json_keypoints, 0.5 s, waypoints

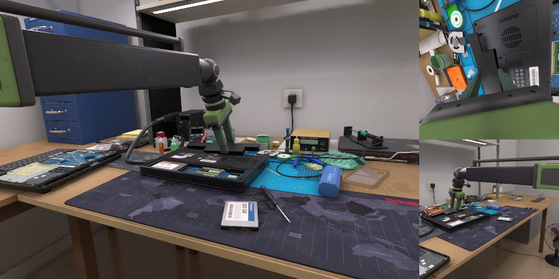R 702 -737 65, 19 -31 -93, -64 68 -36, 48. Camera -52 -419 272, 92 -31 -22, -33 -94 -5
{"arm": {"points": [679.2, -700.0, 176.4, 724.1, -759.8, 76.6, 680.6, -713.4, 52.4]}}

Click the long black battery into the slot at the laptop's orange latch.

{"arm": {"points": [671.8, -703.7, 173.0, 715.4, -754.1, 69.3, 680.0, -714.6, 50.5]}}
